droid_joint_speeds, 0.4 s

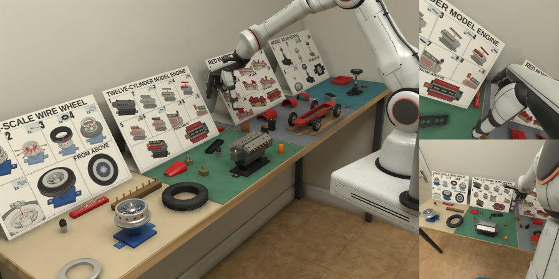R joints -6 28 92 -11 22 3, 786 89 141, 8 2 -100, 100 3 8, 97, tips 21 -14 176, 22 147 177, 9 62 105, -14 57 94, -30 55 85. Torso joints 527. Base. Camera -488 1078 641, 75 -54 -38, -60 -80 -5

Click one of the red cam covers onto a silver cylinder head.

[0.14, 0.47, -0.48, 0.88, 0.30, -1.52, 0.29, 0.000, 0.000, 0.000, 0.000, 0.000, 0.000, 0.000, 0.000, 0.000, 0.000, 0.000, 0.000, 0.000, 0.000, 0.000, 0.000, 0.000, 0.000, 0.000]
